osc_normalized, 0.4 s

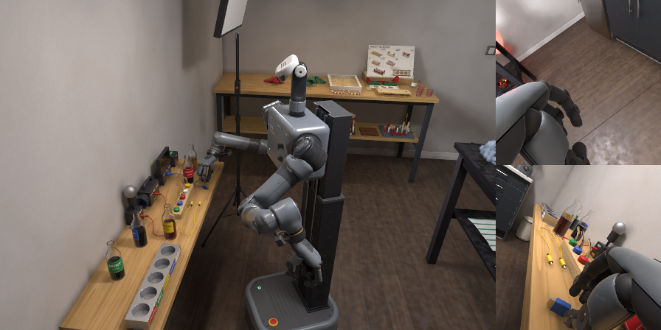R 374 -397 48, 21 35 -91, 69 61 39, 17, tips 17 30 124, 25 64 125, 6 63 125, -13 40 67. L 259 581 250, 26 3 -96, 85 -49 22, 10, tips 17 -28 108, 26 -65 109, 6 -44 75, -13 -41 67. Base. Camera 631 1294 1084, -24 -84 -49, -96 28 1

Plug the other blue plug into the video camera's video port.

[-0.007, 0.001, -0.050, -0.013, -0.002, -0.013, 0.63, 0.000, 0.000, 0.000, 0.000, 0.000, 0.000, 0.000, 0.000, 0.000, 0.000, 0.000, 0.000, 0.000, 0.000, 0.000, 0.000, 0.000, 0.000, 0.79, 0.000, 0.000, 0.000, 0.000, 0.000, 0.000, 0.000, 0.000, 0.000, 0.000, 0.000, 0.000, 0.000, 0.000, 0.000]
